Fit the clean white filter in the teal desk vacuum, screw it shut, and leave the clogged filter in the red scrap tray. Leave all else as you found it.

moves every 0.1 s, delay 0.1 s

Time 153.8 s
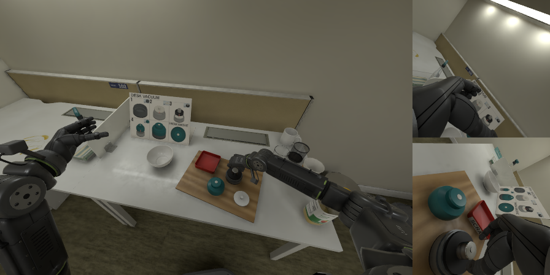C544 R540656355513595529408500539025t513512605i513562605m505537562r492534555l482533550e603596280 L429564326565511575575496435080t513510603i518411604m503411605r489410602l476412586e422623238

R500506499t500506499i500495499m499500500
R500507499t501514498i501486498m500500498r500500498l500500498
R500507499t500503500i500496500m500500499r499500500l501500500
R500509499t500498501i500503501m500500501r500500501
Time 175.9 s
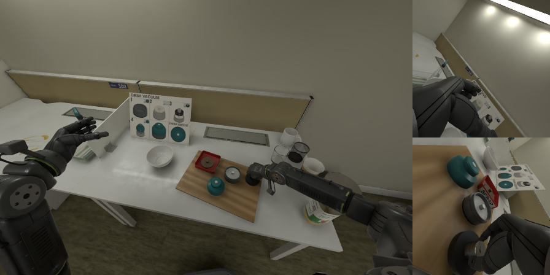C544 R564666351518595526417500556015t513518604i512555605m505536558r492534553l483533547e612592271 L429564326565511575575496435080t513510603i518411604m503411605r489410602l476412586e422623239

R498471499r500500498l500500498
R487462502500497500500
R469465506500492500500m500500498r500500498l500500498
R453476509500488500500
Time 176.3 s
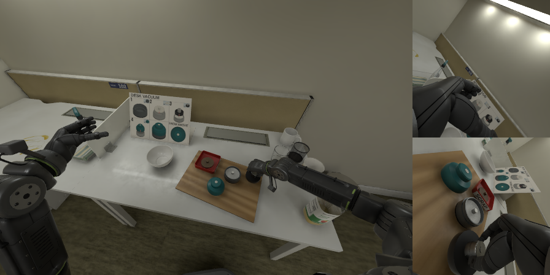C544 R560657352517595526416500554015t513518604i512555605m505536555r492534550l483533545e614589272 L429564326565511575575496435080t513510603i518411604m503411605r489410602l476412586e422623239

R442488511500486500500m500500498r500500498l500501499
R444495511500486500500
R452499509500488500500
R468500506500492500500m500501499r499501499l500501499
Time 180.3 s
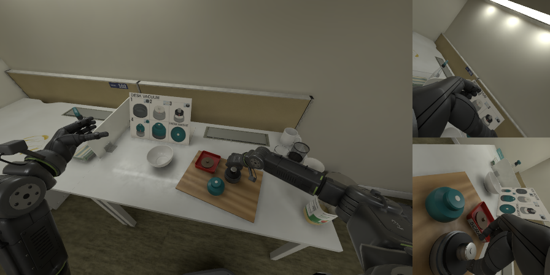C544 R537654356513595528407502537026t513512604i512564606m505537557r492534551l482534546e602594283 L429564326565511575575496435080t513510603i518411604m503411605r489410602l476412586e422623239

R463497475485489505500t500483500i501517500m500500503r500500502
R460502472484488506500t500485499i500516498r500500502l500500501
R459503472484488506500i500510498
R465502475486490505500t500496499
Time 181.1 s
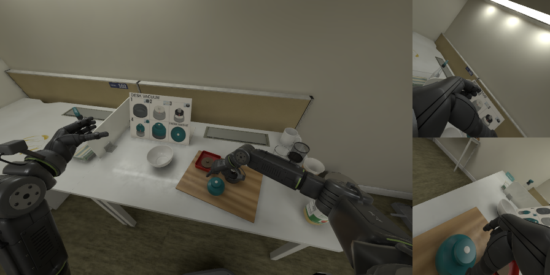C544 R516653341501600501401501515060t513490603i513589604m505537562r492534555l482533550e592597289 L429564326565511575575496435080t513510603i518411604m503411605r489410602l476412586e423623238

hold
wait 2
Rt500499499i500501499m500500501
Rt500494498i501507497m499503511r500499504l500499501
Rt500487493i503511494m498521529r499507525l501498512
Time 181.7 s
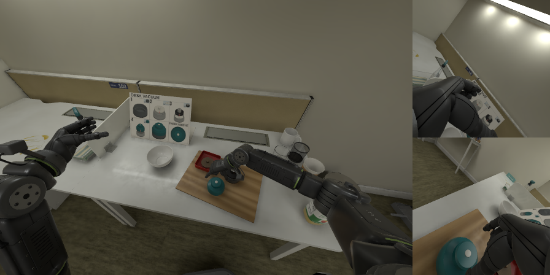C544 R516653340501600500401501515062t513488603i513589604m505537565r492534556l482533550e592597289 L429564326565511575575496435080t513510603i518411604m503411605r489410602l476412586e422623238

Rt499483490i504518489m498555532r497537541l497516534
Rt499486489i504517488m499567517r497570529l493552533
Rt500492492m500550501r499570506l491570509
Rt501496495i501507493l494554489
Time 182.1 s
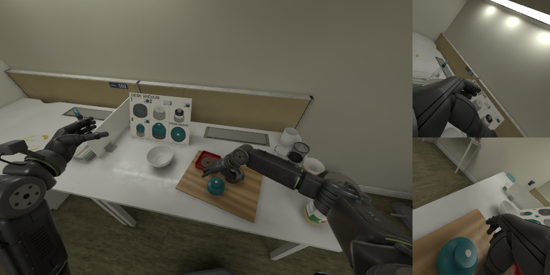C544 R516653340501600500401501515080t512471591i517608593m503601595r489595596l476578588e592597289 L429564326565511575575496435080t513510603i518411604m503411605r489410602l476412586e422623238

Ri500503497m500510496l499524485
Rm500505497l501507493
R500504499t500504504i500493505m500496503r500495504l502500500
R500511500m500495504r500495504
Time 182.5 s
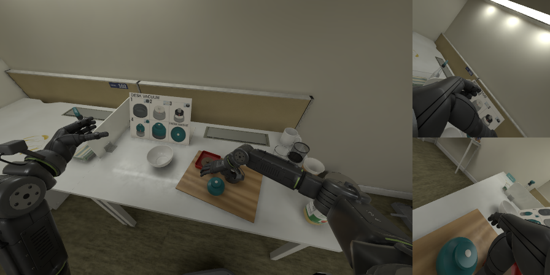C544 R516653340501600500401501515080t513470590i517609591m503609592r489610589l475602574e592597289 L429564326565511575575496435080t513510603i518411604m503411605r489410602l476412586e422623239

R501519499500500501500t500504504r500495504
R501526499t500503503m500498502
R502531499i500496503m500496503r500495504l501497503
R502535500t500502502r500496503
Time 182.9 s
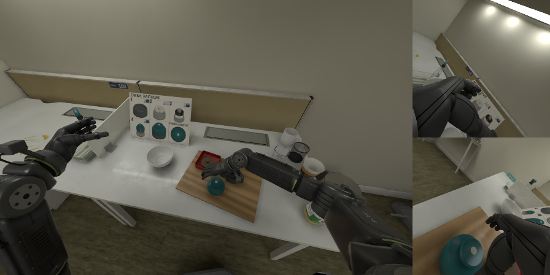C544 R516661341500600500401500515080t513475595i517603596m503604597r490604593l476600576e590600288 L429564326565511575575496435080t513510603i518411604m503411605r489410602l476412586e422623239

R501534499t500503502e487510498
R500530499t500501500e488508499
R500521499t500504502i500497502m500498501r500494504l500495504
R500512499i500495503m500495503r500495503
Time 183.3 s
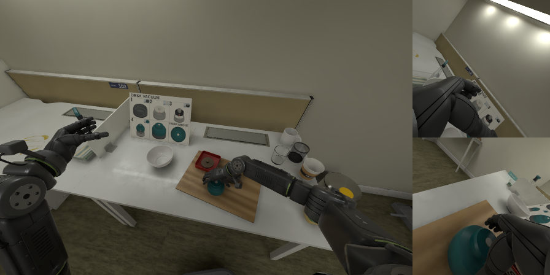C544 R516672341500600500401500515080t513477596i517600598m503601599r490600596l477597579e586603288 L429564326565511575576496435080t513510603i518411604m503411605r489410602l476412586e423623238

Rt500509505i500490506m500490506r500491506l500492506
R500501499t500511506i500488506m500489506r500488504l500490507
Ri500488504m500488504r500488503l500491506
Rt500506503i500499500m500496501r500495501l500497502
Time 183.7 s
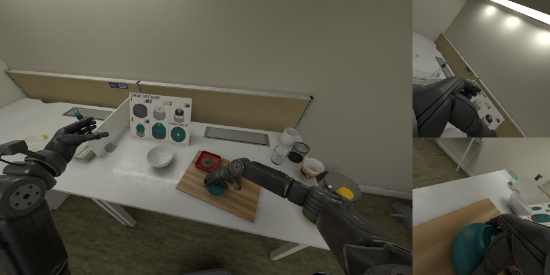C544 R516673341500600500401500515080t513485601i517591603m503590604r490589602l476587586e586604288 L429564326565511575575496435080t513510603i518411604m503411605r489410602l476412586e423623238

Rt500494496m500496500r500497500l500498501
Rt500506502i500501500m500499500r500499500
Rt500512504i500496502m500497501
Rt500521507i500493503
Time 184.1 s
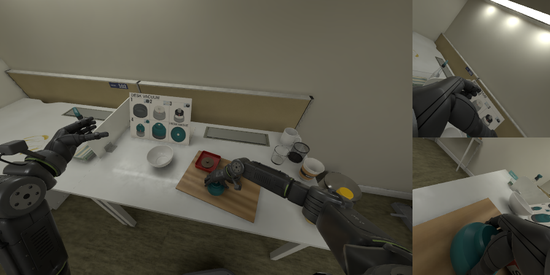C544 R516673341500600500401500515080t513484601i517592603m503589605r490585602l476584588e586604288 L429564326565511575575496435080t513510603i518411604m503411605r489410602l476412586e423623238

Rt500511504i500494502r500498500
Rt500501500i500497501m500498500r500499500
R501500499500499500500t500495498i499500500m500500499r500501500l500501500
R502500499500500500500t500495497i500503498m500502499r500502500l500502499
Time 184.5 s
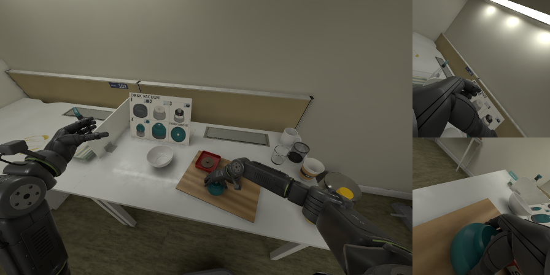C544 R516673341499600500401499515080t513485602i518592603m503588605r490584602l476584588e586604288 L429564326565511575575496435080t513510603i518411604m503411605r489410602l476412586e423623239

R503499499t500503501i500497501m500497500r500499500l500502499
Rt500507503i500494502m500497501l500498501
Rt500512504i500493503m500496501r500498500
hold
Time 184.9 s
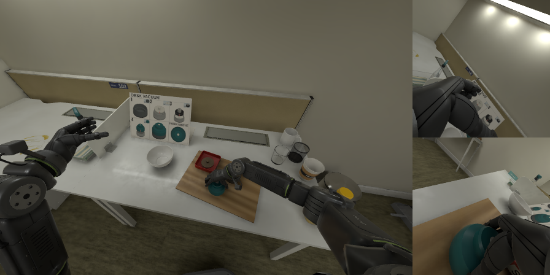C544 R516672341499600500401499515080t512485602i518590604m503587605r490583602l476583588e586603288 L429564326565511575575496435080t513510603i518411604m503411605r489410602l476412586e423623238

hold
Rm500497501
Rt500510503i500494502
Rt500511503m500496500
Rt500513503i499493502
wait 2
R500487499i500493502m500494501r500498500
R500474499
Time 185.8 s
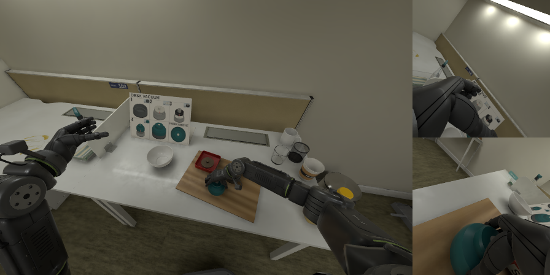C544 R517672341500600500401500515080t513489603i517590604m503588605r489584602l476583589e586603288 L429564326565511575575496435080t513510603i518411604m503411605r489410602l476412586e423623238

R500461499
R500455499
R500453499
R502455500
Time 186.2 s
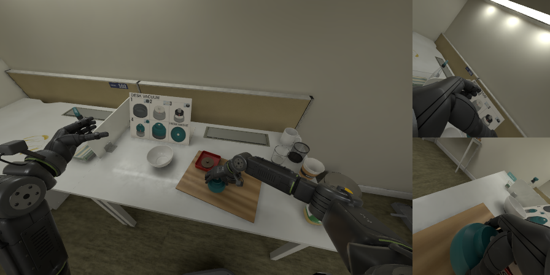C544 R516660341500600500401500515080t513489603i518590604m503588605r489583602l476583589e591599289 L429564326566511575575496435080t513510603i518411604m503411605r489410602l476412586e422623238

R511468507500494500500
R522484516500487500500
R532497523500481500500
R537502527500477500500
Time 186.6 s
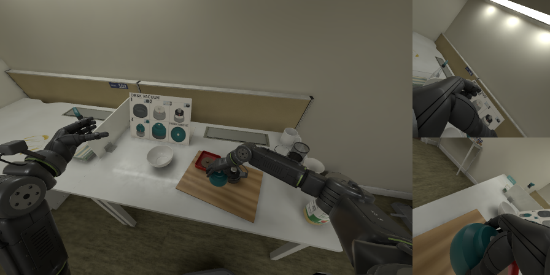C544 R519651343500600500400500510080t513489603i518590604m503588605r489583602l476583589e593595290 L429564326565511575575496435080t513510603i518411604m503411605r489410602l476412586e423623239

R539503528500476500500t499510503m500493501r501497501
R538502527500476500500
R533502523500480500500e478486522
R526501518500484500500m500495501r500499500e480484520
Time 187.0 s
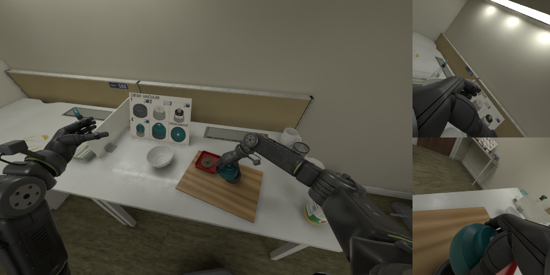C544 R532652352500600500401500484080t513487602i518589604m503587605r490582602l476583589e589593295 L429564326565511575576496435080t513510603i518411604m503411605r489410602l476412586e422623238

R517500511500490499500
hold
hold
hold
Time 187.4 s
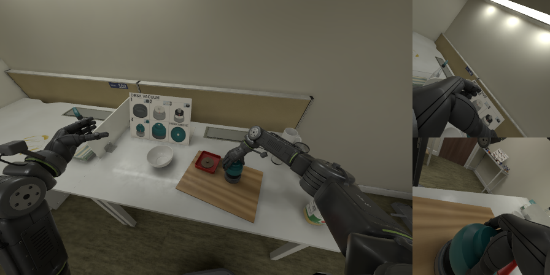C544 R538653357499600499405499469080t513487602i518589604m503587606r489583602l476583589e584589300 L429564326565511575576496435080t513510603i518411604m503411605r489410602l476412586e423623238

hold
R500504498
R501508498e496501502
R502515498501500502500e495502501
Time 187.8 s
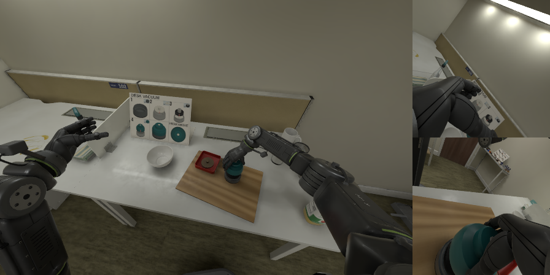C544 R539654357500600500405500469080t513487602i518589604m503587606r489583602l476583589e583589300 L429564326565511575575496435080t513510603i518411604m503411605r489410602l476412586e423623238

R503519498502500505500e494505500
R503522498502500506500e492508499
R503522498503500506500e491510498
R501516498502500504500
